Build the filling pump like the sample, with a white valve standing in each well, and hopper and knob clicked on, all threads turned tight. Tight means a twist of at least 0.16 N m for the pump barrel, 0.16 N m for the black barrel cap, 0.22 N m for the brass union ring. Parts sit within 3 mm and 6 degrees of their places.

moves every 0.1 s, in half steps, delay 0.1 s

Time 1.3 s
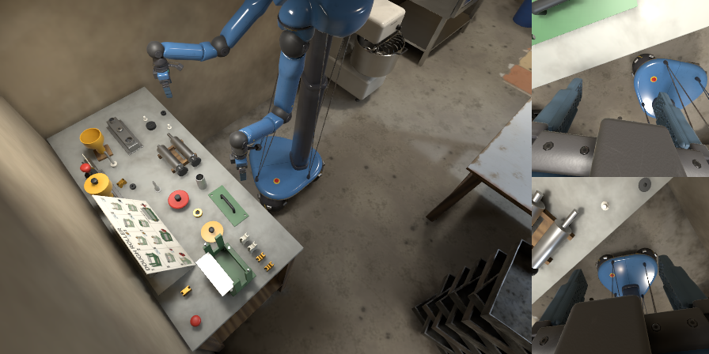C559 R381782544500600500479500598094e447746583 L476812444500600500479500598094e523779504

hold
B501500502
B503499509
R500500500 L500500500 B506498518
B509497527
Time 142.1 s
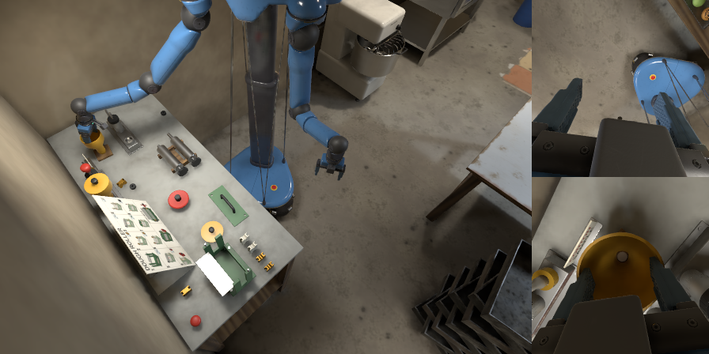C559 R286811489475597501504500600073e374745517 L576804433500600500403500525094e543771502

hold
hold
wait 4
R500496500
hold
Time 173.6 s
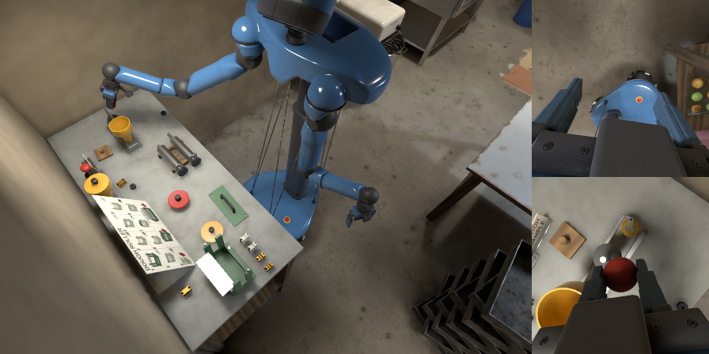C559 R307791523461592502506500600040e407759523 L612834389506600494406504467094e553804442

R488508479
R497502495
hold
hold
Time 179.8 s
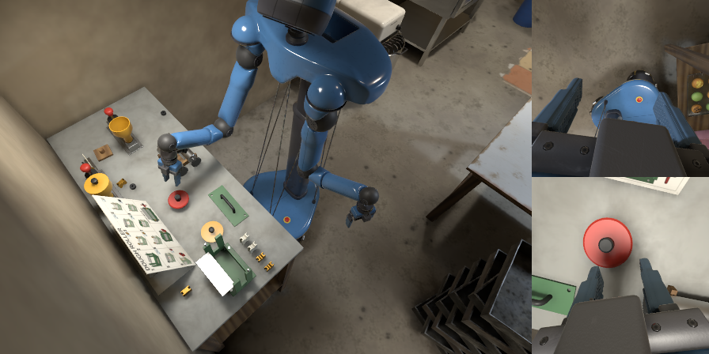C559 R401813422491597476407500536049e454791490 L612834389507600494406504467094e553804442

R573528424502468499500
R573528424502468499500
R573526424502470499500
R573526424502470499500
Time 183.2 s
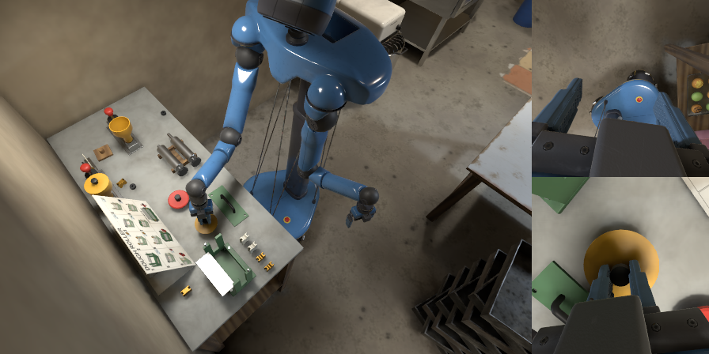C559 R434824387503598480401500487024e463783471 L612834389506600494406504467094e553804442

R431460571500522500500
R427466573500524500500
R426472575502524499500
R424472576503524501500
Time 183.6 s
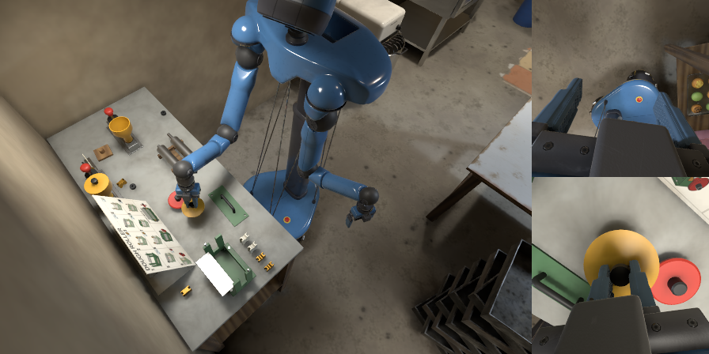C559 R418816404500598480400501505024e458787479 L612834389506600494406504467094e553804442

R426472575501524502500
R426470575498526501500
R426468575498526501500
R425468573496524505500
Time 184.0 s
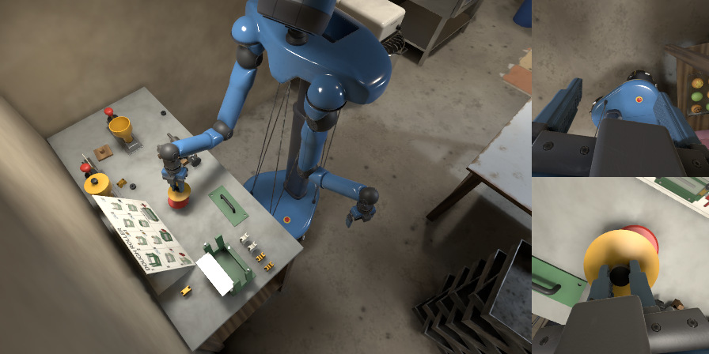C559 R401809420495598479403500524024e452788486 L612834389506600494406504467094e553804442

R424468571493524509500
R426468572492526510500
R426466572493526509500
R425468573494526506500
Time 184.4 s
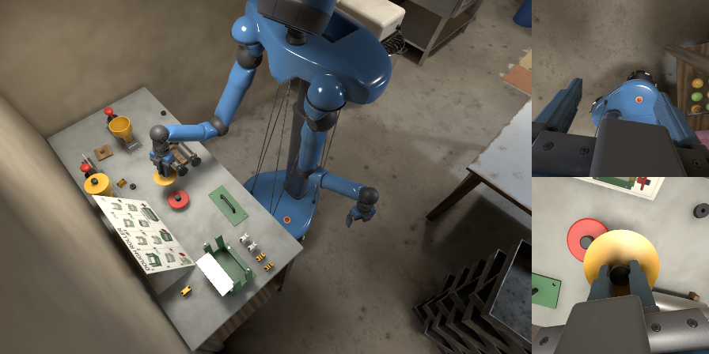C559 R384802436485596476410496543024e446788493 L612834389506600494406504467094e553804442

R425468573494524506500
R426468575495524508500
R426468575497524507500
R427466573498524504500
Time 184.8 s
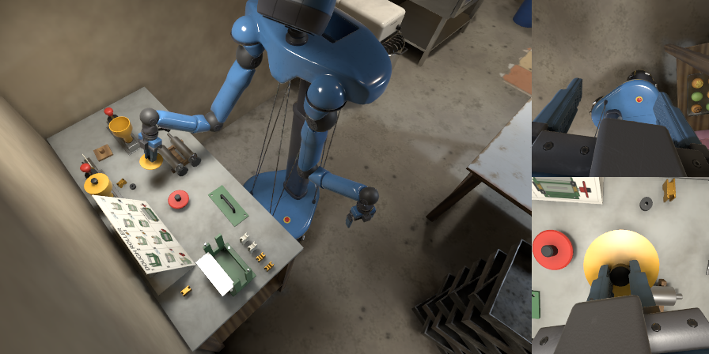C559 R367795453476594476419495559024e439786499 L612834389506600494406504467094e553804442

R427466573499524503500
R427468573501524502500
R428470575500524500500
R427470576501522497500
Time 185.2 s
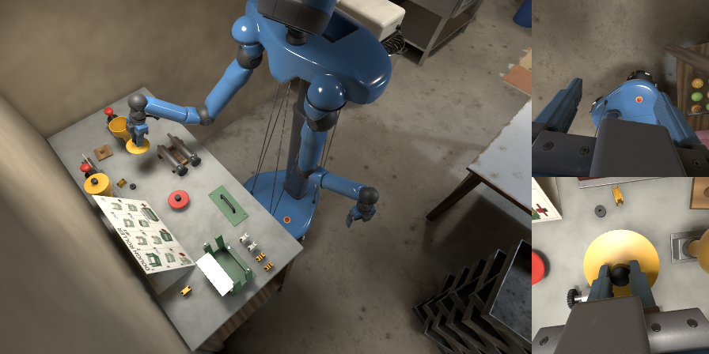C559 R351788470471594480432494573024e429780504 L612834389506600494406504467094e553804442

R427472576501522495500
R429478577503522489500
R431486576505520485500
R433498575504518484500
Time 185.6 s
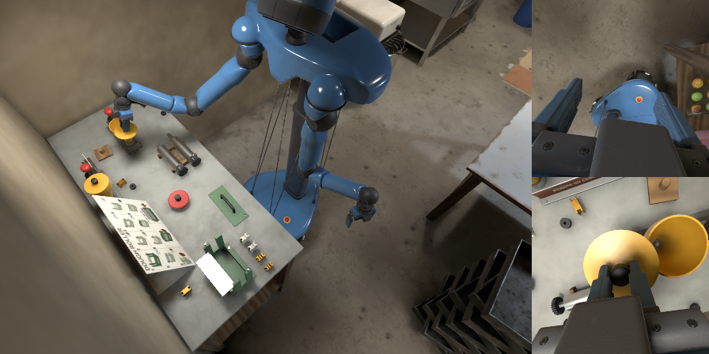C559 R335784487477596487444498583024e415768509 L612834389506600494406504467094e553804442

R439510569502518485500
R450516553502514492500
R465518535502508499500
R484510516501504502500
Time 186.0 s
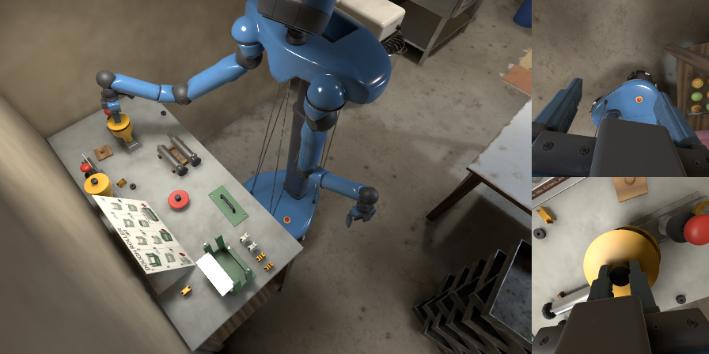C559 R323787499483598490453501588024e407758514 L612834389506600494406504467094e553804442

R498502504
hold
hold
hold
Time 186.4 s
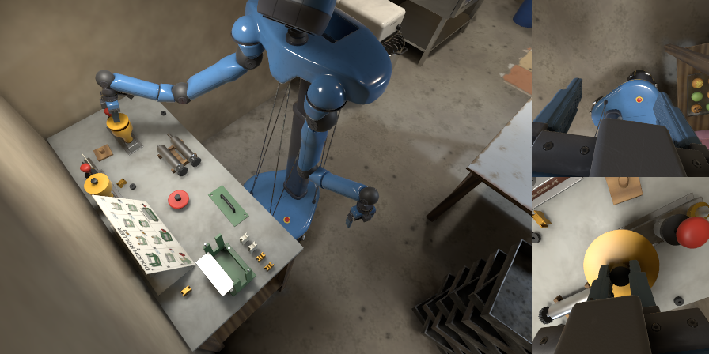C559 R323788500482598490454500589024e407758515 L612834389506600494406504467094e553804442

hold
hold
R500498500
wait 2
R500506500
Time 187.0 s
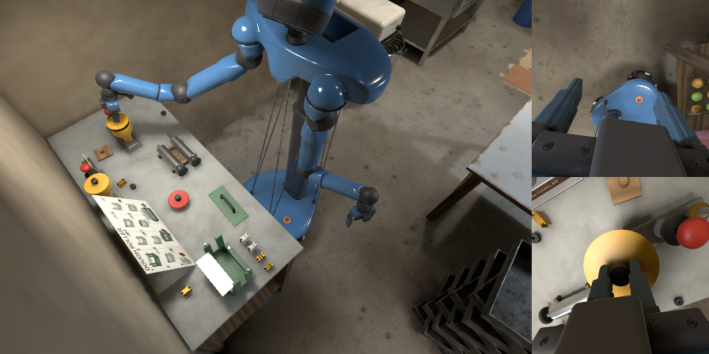C559 R323788499482598490454500589024e407758515 L612834389506600494406504467094e553804442

R500514500
R501520502
R501522502
R500514500
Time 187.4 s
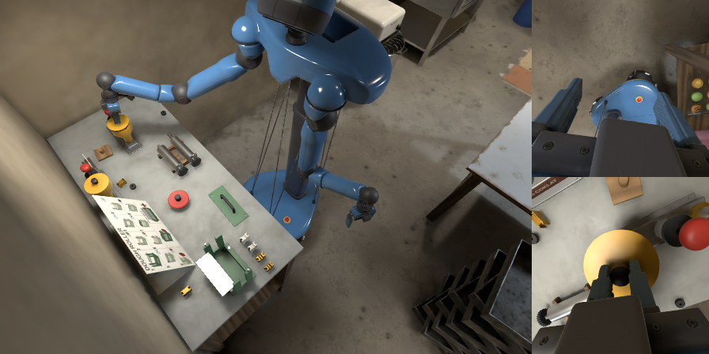C559 R323791500483598490454500589024e408760515 L612834389506600494406504467094e553804442

hold
hold
R500500500500500500514
hold
hold
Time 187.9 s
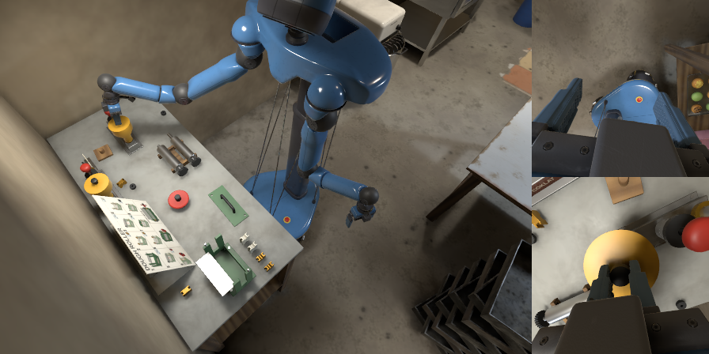C559 R323792500483598490454500589024e408760515 L612834389506600494406504467094e553804442

hold
hold
hold
R500486500
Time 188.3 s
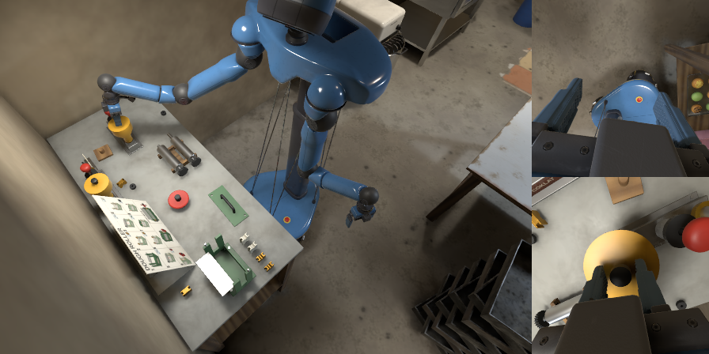C559 R323793500483598490454500589038e408760515 L612834389506600494406504467094e553804442

R500462500
R512452505498504504500
R534464510496514509500
R554480517493522516500
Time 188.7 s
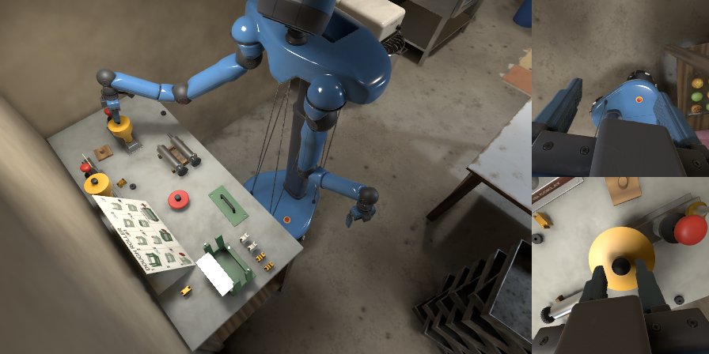C559 R325785500480597490456500590038e408759515 L612834389507600494406504467094e553804442

R570492519492524521500
R582504521493526523500
R589512521494528522500
R584514520494526517500
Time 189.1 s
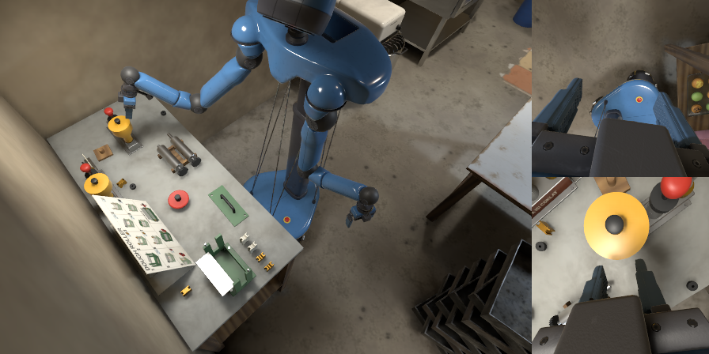C559 R343784505460591491477500597038e427782518 L612834389507600494406504467094e553804442

R569514515495520512500
R546510510500512507500
R519506505501506502500
hold
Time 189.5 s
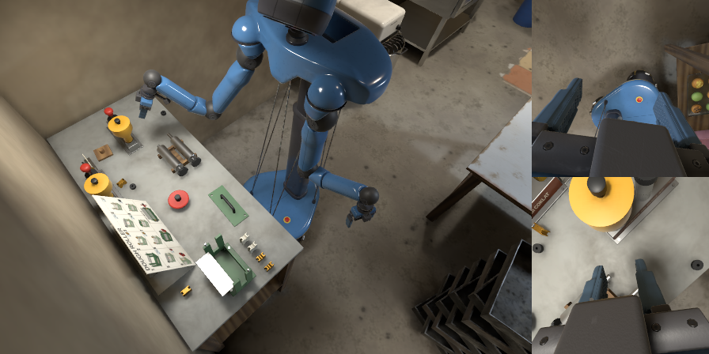C559 R354786507453588494487500599038e437790518 L612834389506600494406504467094e553804442

hold
hold
hold
hold
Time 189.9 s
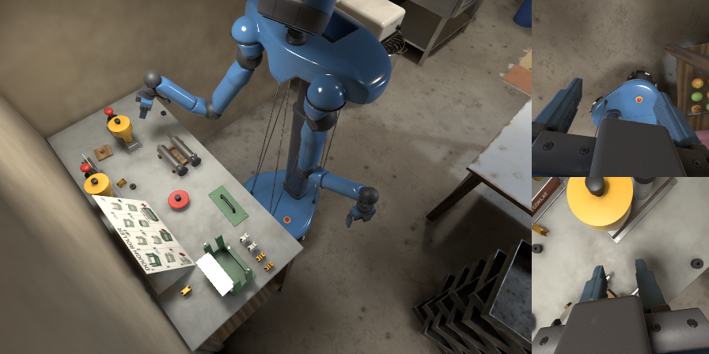C559 R353786507454588494487500599038e438790518 L612834389506600494406504467094e553804442

hold
hold
hold
hold
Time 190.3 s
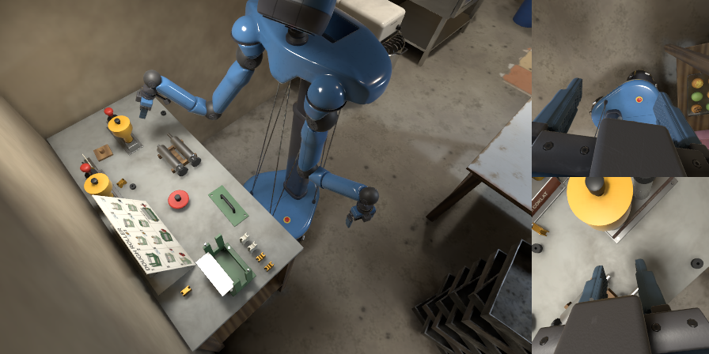C559 R353786507454588494487500599038e438790518 L612834389506600494406504467094e553804442

hold
hold
hold
hold
